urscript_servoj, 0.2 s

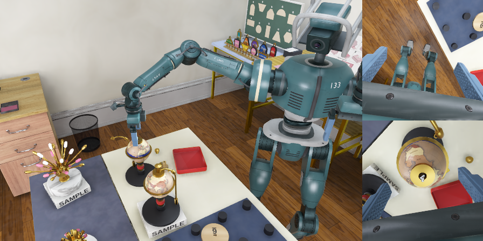R joints -12 113 -22 67 -53 71 40, 325 -682 1018, 0 0 -100, -95 -31 0, 110. L joints 133 10 -111 66 -47 97 -129, 479 44 1256, 0 0 -100, 0 -100 0, 110. Torso joints 431. Base. Camera 1189 -229 1723, -80 -24 -55, -28 96 -1
servoj([-0.2061, 1.9773, -0.3921, 1.1640, -0.9234, 1.2310, 0.6955]) # right
rq_move(0) # right
servoj([2.3233, 0.1714, -1.9444, 1.1507, -0.8164, 1.7012, -2.2555]) # left
rq_move(0) # left
set_torso([0.431])
set_base([0.000, 0.000, 0.0000])

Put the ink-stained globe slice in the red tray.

servoj([-0.2681, 1.9302, -0.3634, 1.1658, -0.9476, 1.1739, 0.7040]) # right
servoj([2.3230, 0.1708, -1.9445, 1.1497, -0.8163, 1.7016, -2.2559]) # left
set_base([0.000, 0.000, -0.0002])
